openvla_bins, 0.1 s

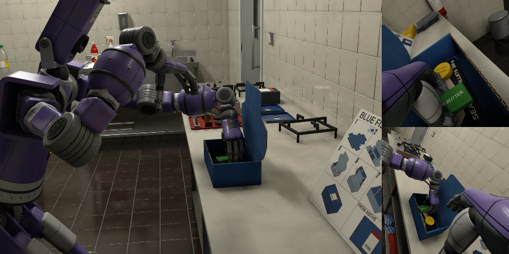R -44 -77 1153, 15 90 40, 63 -40 66, 96, tips 15 -17 120, 21 110 122, 4 111 123, -13 112 119. L 140 109 1472, 4 96 28, -17 -27 95, 40, tips 15 -17 124, 21 -71 125, 4 -71 125, -12 -71 121. Base. Camera 1420, -4 -96 -28

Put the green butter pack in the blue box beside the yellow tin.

128 128 128 128 128 128 255 128 128 128 128 128 128 128 128 128 128 128 128 128 128 128 128 128 128 69 128 132 128 128 126 128 128 126 128 129 127 128 128 128 128
